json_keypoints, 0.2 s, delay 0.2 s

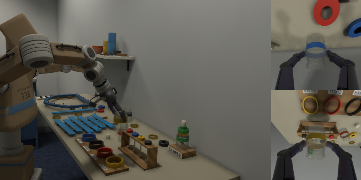R 538 -220 214, 48 20 -85, -39 92 0, 54, tips 0 -35 146, 0 36 146. L 536 638 72, 48 19 -85, -37 93 0, 54, tips 0 36 145, 0 -35 146. Base. Camera 458 -1267 527, 13 97 -18, 99 -13 4
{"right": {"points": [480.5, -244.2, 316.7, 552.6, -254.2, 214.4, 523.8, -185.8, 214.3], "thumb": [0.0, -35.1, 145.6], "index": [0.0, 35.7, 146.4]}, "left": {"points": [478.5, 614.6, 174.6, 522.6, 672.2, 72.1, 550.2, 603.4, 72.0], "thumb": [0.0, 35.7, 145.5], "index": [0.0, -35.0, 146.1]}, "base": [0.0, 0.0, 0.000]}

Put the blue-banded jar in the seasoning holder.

{"right": {"points": [462.7, -275.4, 246.1, 532.0, -278.6, 143.7, 508.9, -223.6, 143.7], "thumb": [0.0, -1.2, 133.9], "index": [0.0, -12.8, 125.4]}, "left": {"points": [444.8, 571.3, 238.6, 494.8, 612.5, 133.4, 506.4, 554.4, 132.8], "thumb": [0.0, 1.4, 133.8], "index": [0.0, 13.2, 125.1]}}
